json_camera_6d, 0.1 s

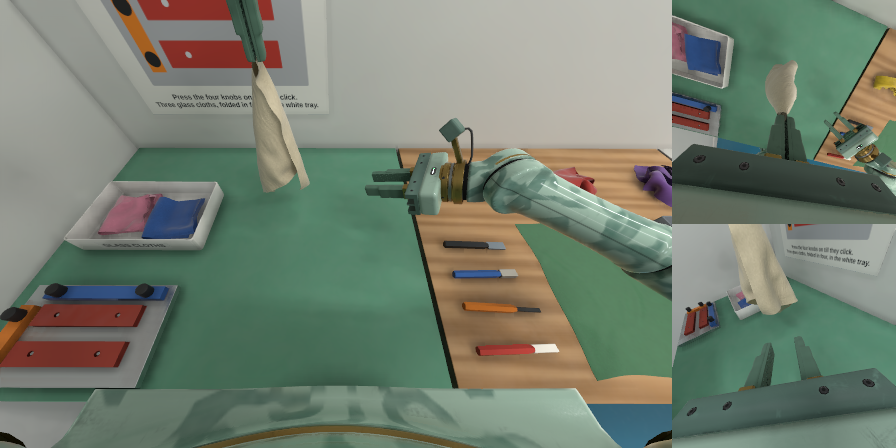R 77 -79 436, -84 -9 54, 41 -75 52, 30. L -107 -230 293, 1 56 83, 100 -8 4, 2. Base. Head 0 55. Camera 1291, 0 -57 -82
{"right": {"position": [0.077, -0.079, 0.436], "rotation": [-0.358, -0.655, -0.665, 0.412, -0.750, 0.518], "gripper": 0.030}, "left": {"position": [-0.107, -0.230, 0.293], "rotation": [-0.083, -0.825, 0.560, 0.997, -0.076, 0.035], "gripper": 0.002}, "base": [0.000, 0.000, 0.000], "head": [-0.001, 0.960]}

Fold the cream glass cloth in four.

{"right": {"position": [0.070, -0.081, 0.435], "rotation": [-0.283, -0.649, -0.706, 0.420, -0.746, 0.517], "gripper": 0.030}, "left": {"position": [-0.107, -0.230, 0.294], "rotation": [-0.083, -0.825, 0.560, 0.996, -0.076, 0.036], "gripper": 0.004}, "base": [0.000, 0.000, 0.000], "head": [-0.004, 0.961]}
